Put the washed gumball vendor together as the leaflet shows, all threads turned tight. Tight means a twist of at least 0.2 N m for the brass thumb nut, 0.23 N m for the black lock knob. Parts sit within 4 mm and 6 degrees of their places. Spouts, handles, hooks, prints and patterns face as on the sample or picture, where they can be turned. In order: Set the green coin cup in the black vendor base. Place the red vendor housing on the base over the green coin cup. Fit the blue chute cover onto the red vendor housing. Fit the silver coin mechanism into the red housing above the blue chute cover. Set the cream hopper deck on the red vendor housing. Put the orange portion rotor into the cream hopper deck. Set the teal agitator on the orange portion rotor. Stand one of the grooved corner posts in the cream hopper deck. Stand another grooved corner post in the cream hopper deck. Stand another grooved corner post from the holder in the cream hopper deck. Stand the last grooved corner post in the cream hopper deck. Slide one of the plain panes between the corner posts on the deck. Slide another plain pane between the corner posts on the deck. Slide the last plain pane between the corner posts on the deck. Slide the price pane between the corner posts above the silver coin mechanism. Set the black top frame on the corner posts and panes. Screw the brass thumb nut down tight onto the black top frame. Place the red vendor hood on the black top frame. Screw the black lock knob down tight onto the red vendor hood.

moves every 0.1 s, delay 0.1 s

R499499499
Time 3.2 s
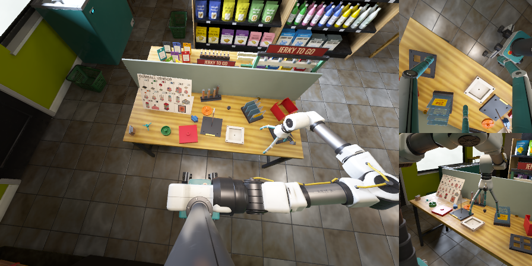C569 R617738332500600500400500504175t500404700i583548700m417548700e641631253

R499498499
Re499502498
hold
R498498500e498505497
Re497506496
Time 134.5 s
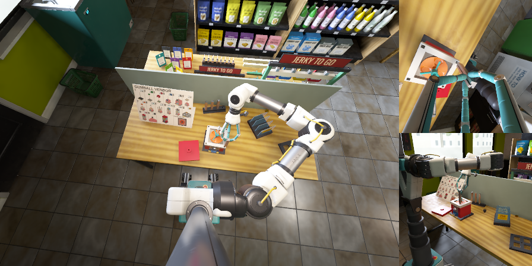C569 R543717327495591458485458410008t500497698i512506699m487507699e620647309

R499499499
hold
Ri483495494
hold
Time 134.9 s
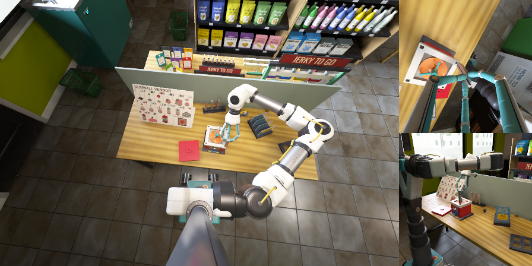C569 R543717327496591458484458411008t500497698i512506699m487507699e620647309

hold
R499499498502501501500
R499500498503502501500
R499503498503502501500
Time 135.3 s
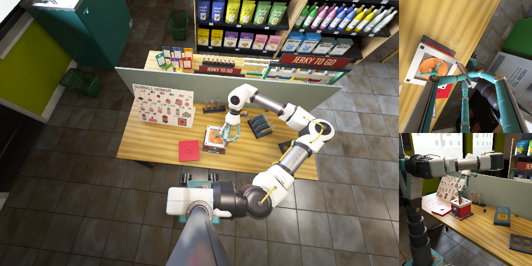C569 R543717327495591458484458411008t500497698i512506699m487507699e621647308

R498506499
R498507499
R499507499
hold
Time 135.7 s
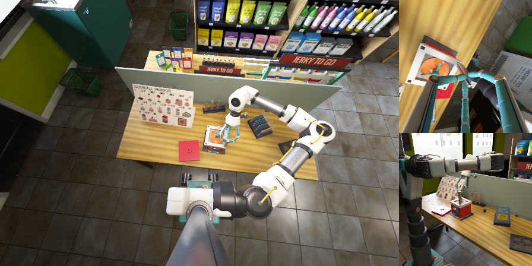C569 R543719327494592461483460410008t500497698i512506699m487507699e622648307

R499502499
hold
hold
R499499499
hold
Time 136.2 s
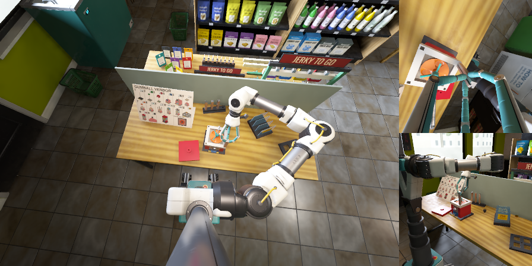C569 R543721327494592461483460410008t500497698i512506699m487507699e622649307

hold
R499501499
R499503499
R499505499t500504499
R499505499
Ri483496494
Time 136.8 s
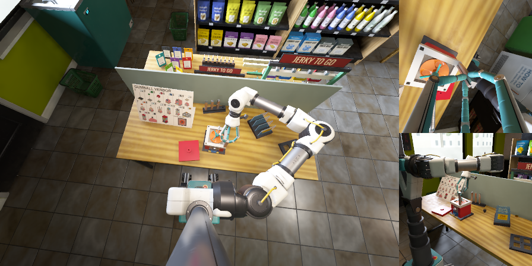C569 R543722327494592461483460410008t500497698i512506699m487507699e622649307

R499501499
R499500499
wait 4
R498500499
Rm517495494
hold
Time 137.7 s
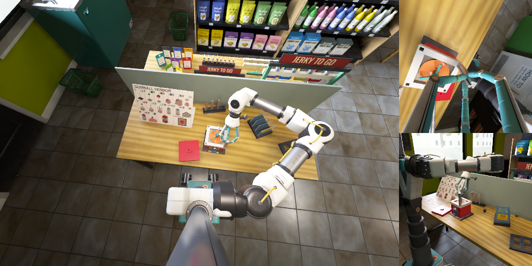C569 R543723327494592461483460410008t500497699i512506699m487507699e622650308

R499500499
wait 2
Rt500502499i491497497m508498497
Rt500499500i500500501m500500501
Ri501500500m499500500
Rt500498500i501501500m499500500
Rt500497500i501501499m499501499
Rt500497500i502501499m498501499
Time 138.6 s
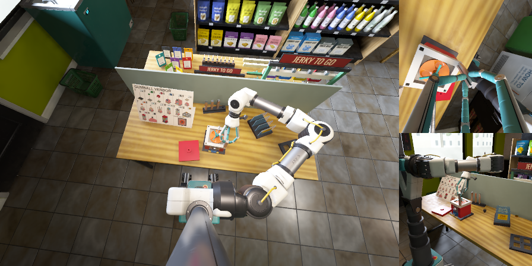C569 R543723327494592461483460410011t500496699i514507700m486508700e622650308

Rt500487501i507505500m493504500
Rt500485501i508505501m492505501
Ri505504501m495503501
Rt500495500i501501500m500501500
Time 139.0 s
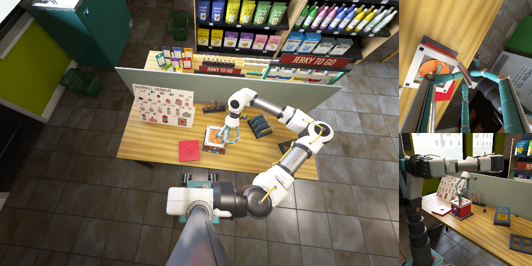C569 R543723327494592461483460410025t500487699i519510699m481510699e622650308

Rt500498500i498499500m503499500
Ri497498500
R499493499
R499484499
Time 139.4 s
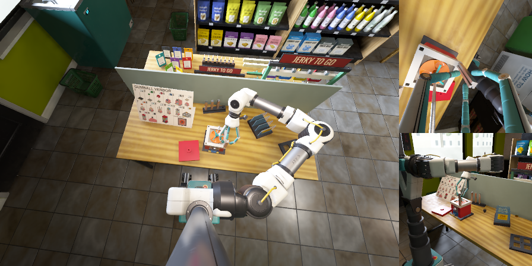C569 R543723327494592461483460410034t500478699i521512699m480512700e622650308

R499472500501501500500
R499460501
R501457509502504498500
R503463522504508496500
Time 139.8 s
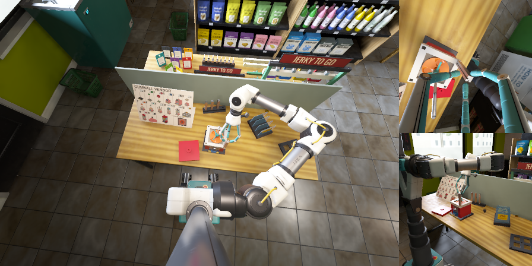C569 R543715327493592462482461410031t500478699i519511700m481511700e622647307

R504475534506512494500
R505486542508515493500e492486506
R505497545509517493500e491489507
R504507546509518493500e491493508
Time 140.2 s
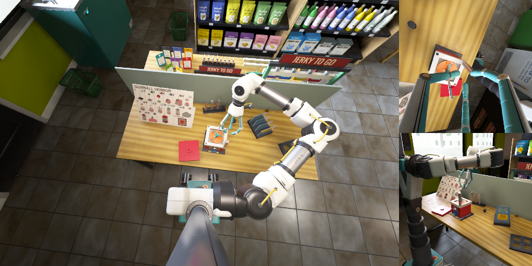C569 R545705336494594467471467410031t500478699i519511700m481511700e620641309

R503514547509519494500
R501518547510519494500
R500520546510518495500
R498520546511518495500
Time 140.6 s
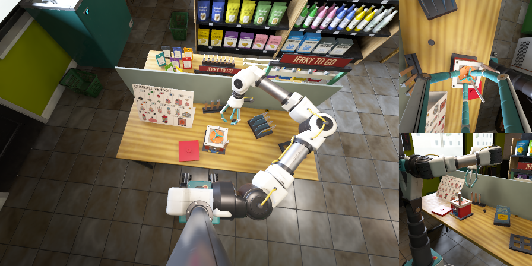C569 R547708354496597478449479417031t500478699i519511700m481511700e616639312

R497519546511518496500
R495519546511519497500
R494519546510519498500
R493520546510519498500
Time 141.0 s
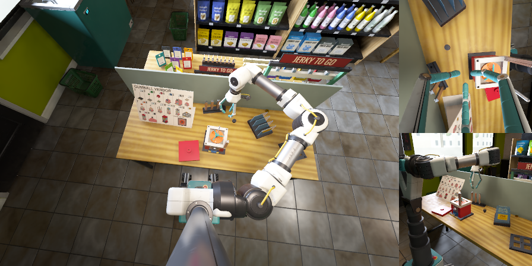C569 R547716372498600491430492429031t500478699i519511700m481511700e611641317

R492519546511518498500
R490519545511519499500e480504515
R488519545511519500500e478507516
R487519545511519500500e476508516
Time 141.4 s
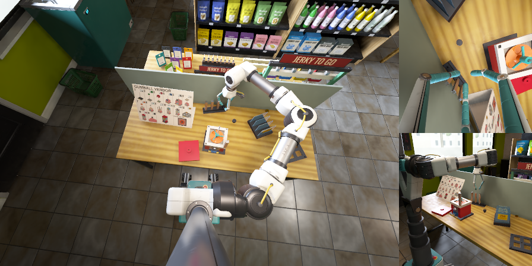C569 R545723390500600503415501447031t500478699i519511700m481511700e604643323

R487520543511518500500
R486518541511516501500
R488518532509513501500
R491517523506509501500
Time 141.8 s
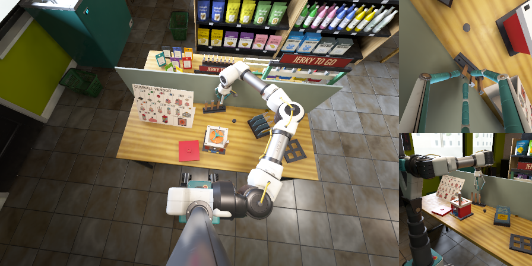C569 R540732409502599517405507471031t500478699i519511700m481511700e595646329

R495514512504505501500
R497507505
R499502501501501500500
hold
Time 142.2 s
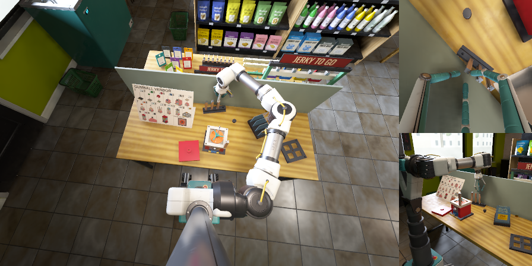C569 R538737416503598522402507480031t500478699i519511700m481511700e591649331

hold
hold
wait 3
R499498498
hold
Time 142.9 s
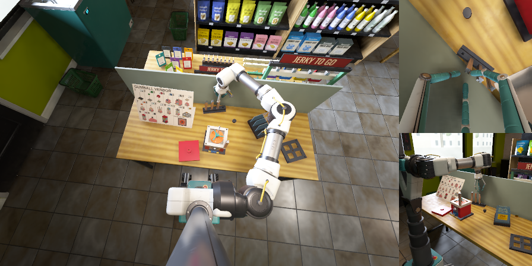C569 R538738416503597522402507480031t500478699i519511700m481511700e590649331

hold
R499498499
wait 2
R498506499
R498516499
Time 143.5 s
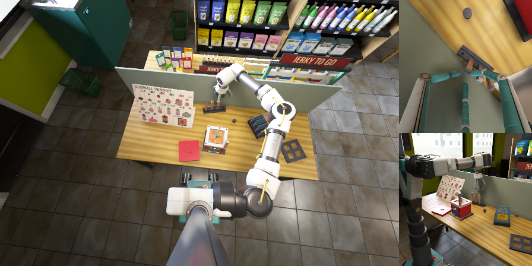C569 R538737416503597522402507480031t500478699i519511700m481511700e591649331

R499527498
R499533499
R499534499
R499531499
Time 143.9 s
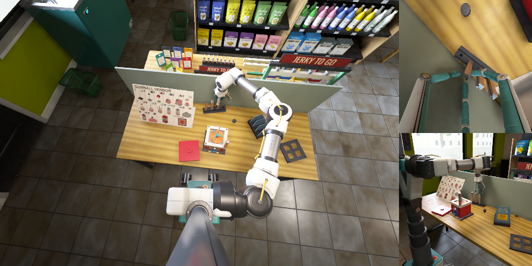C569 R538746416503598522402507480031t500478699i519511700m481511700e590654332

R499525499
R499518498
R499511498
hold
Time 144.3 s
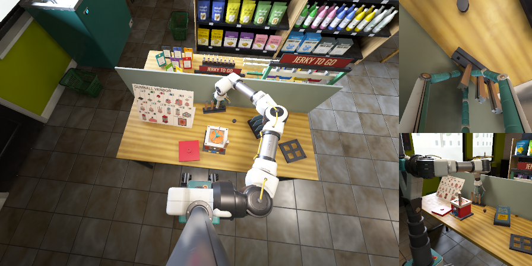C569 R538757416503598522402507480031t500478699i519511700m481511700e588659332

R499500499
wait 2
Rt500505500i496497500m504497500
hold
Rt500505500i495498500m505497500
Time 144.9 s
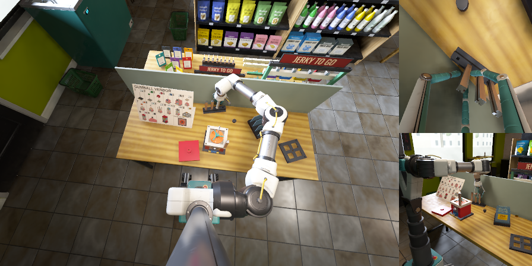C569 R538757416503597522402507480026t500481700i517509700m483510700e588660332

Rt500505500i495498500m505498500
Rt500505500i495498500m505498500
Rt500505500i499500500m501500500
Rt500503499i495497498m506497498
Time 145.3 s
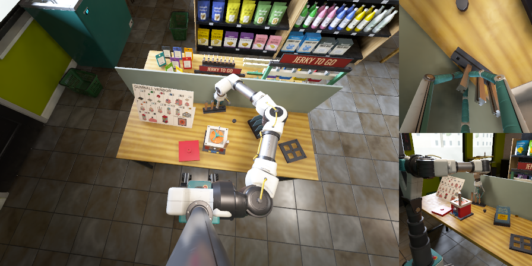C569 R538757416503597522402507480018t500486700i514508700m486508700e588660332

Rt500506497i489494495m511494495
R499494499t500507497i487492495m513492495
R499483499i488494496m512494496
R500471495500498500500
